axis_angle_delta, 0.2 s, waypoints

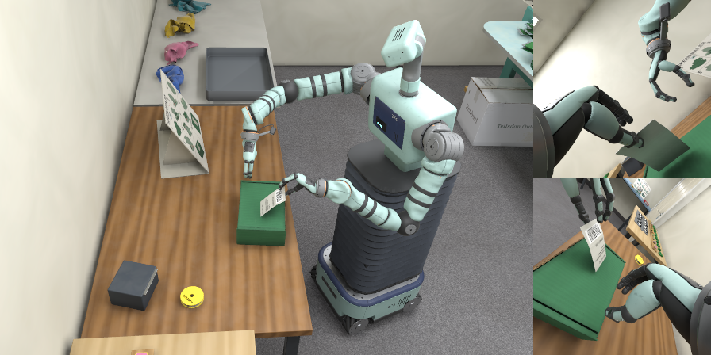R 629 -77 163, 0 0 -100, 56 83 0, 35, tips 13 15 105, 18 63 105, 4 63 105. L 574 67 188, 80 -35 -49, -45 20 -87, 23, tips 13 -5 106, 17 -37 103, 3 -43 104. Base. Camera 1190 1162 1292, -35 -68 -65, -91 42 4

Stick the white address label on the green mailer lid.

right position: 0.0 0.0 0.0; gripper: 3.6; thumb: 0.0 0.0 0.0; index: 0.0 0.0 0.0; middle: 0.0 0.0 0.0
left position: 2.0 -3.2 0.0; rotation: -0.33 -0.95 0.01 1.3; gripper: 2.3; thumb: 0.0 0.0 0.0; index: 0.0 0.0 0.0; middle: 0.0 0.0 0.0
base: 0.0 0.0 0.0
